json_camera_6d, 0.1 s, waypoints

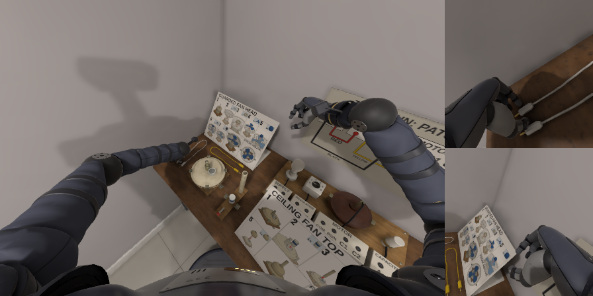R 251 -96 525, -26 36 90, 0 -93 38, 14, tips 15 26 124, 15 67 125, 6 44 74, -10 40 66, -22 39 59. L -264 79 874, -2 66 75, 80 46 -38, 14, tips 15 -26 124, 15 -67 126, 7 -43 74, -10 -41 66, -22 -39 59. Base. Head 0 50. Camera 734, 0 -64 -76
{"right": {"position": [0.251, -0.096, 0.525], "rotation": [-0.966, -0.101, -0.238, 0.004, -0.927, 0.376], "gripper": 0.014, "thumb": [0.015, 0.026, 0.124], "index": [0.015, 0.067, 0.125], "middle": [0.006, 0.044, 0.074], "ring": [-0.010, 0.040, 0.066], "little": [-0.022, 0.039, 0.059]}, "left": {"position": [-0.264, 0.079, 0.874], "rotation": [0.595, -0.596, 0.539, 0.804, 0.457, -0.381], "gripper": 0.014, "thumb": [0.015, -0.026, 0.124], "index": [0.015, -0.067, 0.126], "middle": [0.007, -0.043, 0.074], "ring": [-0.010, -0.041, 0.066], "little": [-0.022, -0.039, 0.059]}, "base": [0.000, 0.000, 0.000], "head": [0.001, 0.871]}

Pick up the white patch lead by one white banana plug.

{"right": {"position": [0.250, -0.097, 0.526], "rotation": [-0.963, -0.105, -0.249, 0.002, -0.925, 0.379], "gripper": 0.014, "thumb": [0.015, 0.026, 0.124], "index": [0.014, 0.067, 0.125], "middle": [0.006, 0.043, 0.074], "ring": [-0.010, 0.040, 0.066], "little": [-0.022, 0.039, 0.059]}, "left": {"position": [-0.264, 0.083, 0.878], "rotation": [0.592, -0.591, 0.548, 0.806, 0.451, -0.384], "gripper": 0.005, "thumb": [0.015, -0.033, 0.124], "index": [0.016, -0.060, 0.126], "middle": [0.007, -0.043, 0.074], "ring": [-0.010, -0.041, 0.066], "little": [-0.021, -0.039, 0.059]}, "base": [0.000, 0.000, 0.000], "head": [-0.004, 0.855]}
